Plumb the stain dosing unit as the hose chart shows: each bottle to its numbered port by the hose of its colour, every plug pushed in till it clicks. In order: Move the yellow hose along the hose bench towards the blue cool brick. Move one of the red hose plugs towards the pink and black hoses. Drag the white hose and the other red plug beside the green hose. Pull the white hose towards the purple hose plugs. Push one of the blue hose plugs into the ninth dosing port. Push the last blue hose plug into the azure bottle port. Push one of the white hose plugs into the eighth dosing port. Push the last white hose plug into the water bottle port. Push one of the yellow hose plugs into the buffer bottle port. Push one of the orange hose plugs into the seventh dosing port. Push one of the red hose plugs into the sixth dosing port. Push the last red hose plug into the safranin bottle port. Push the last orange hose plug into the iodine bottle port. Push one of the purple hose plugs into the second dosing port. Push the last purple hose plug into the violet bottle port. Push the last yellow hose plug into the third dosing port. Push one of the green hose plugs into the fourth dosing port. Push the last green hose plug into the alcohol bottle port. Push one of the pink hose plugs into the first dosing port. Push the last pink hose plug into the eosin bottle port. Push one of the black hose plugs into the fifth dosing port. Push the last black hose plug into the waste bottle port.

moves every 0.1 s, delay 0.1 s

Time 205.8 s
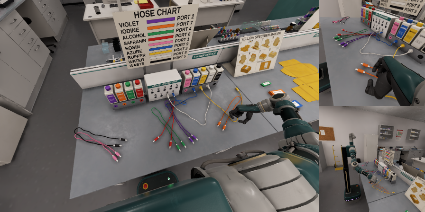C556 R615656328474589463420502560013t517527606i517566608m507544574r490540566l479539560e609589268 E485556

hold
hold
R489506489500499500500t499494500i499505500
R480513479501498500500t498489502i499511500e506502476
R477518476500498500500t497485506i498515506
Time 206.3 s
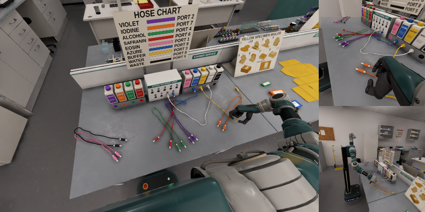C556 R614657327474589462419502559014t517526606i517567608m507544574r490540566l479539560e609589267 E485556

R482517481500498500500t498487509i498513509
R488517489t499492507
R494516495501499500500t499497503
R496513499t499499502
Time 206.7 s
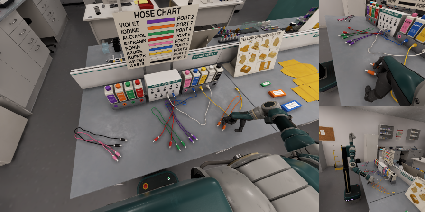C556 R607665320476589462418502557039t515510615i515584616m507544574r490540566l479539560e610592259 E485556

R495510500t500499501
R493505502
R491503503t501500500
R489503504t500501500i500502501
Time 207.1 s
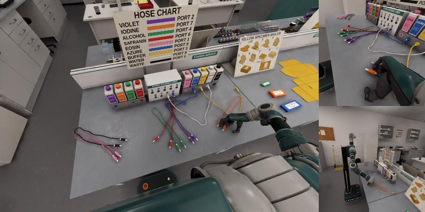C556 R606669321476589462418501557041t515508617i515584617m507544574r490540566l479539560e608594260 E485556

R489503504t500501500
R492502503
Ri499504501
hold
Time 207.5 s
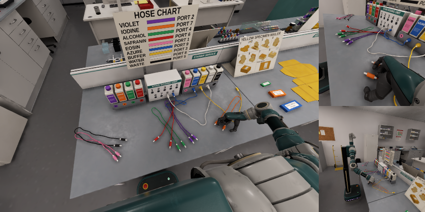C556 R603669323475589463418501557040t516508616i516582617m507544574r490540566l479539560e607595261 E485556

Rt499501500i499504501
R498503498t499503496i499500496
R498503498499500499500t500509490i500494490
R498503497t501512491i501489491
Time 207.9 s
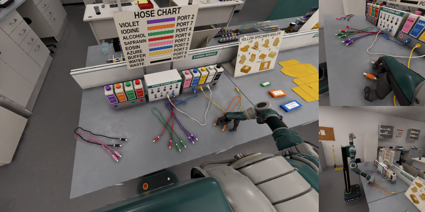C556 R603669323475589463418501557039t515509616i516583617m507544574r490540566l479539560e607595261 E485556

R498503498t502511494i501489495
R498503498t501509498i501491499
R499503498t501508500
R499502498t500502500i500499500
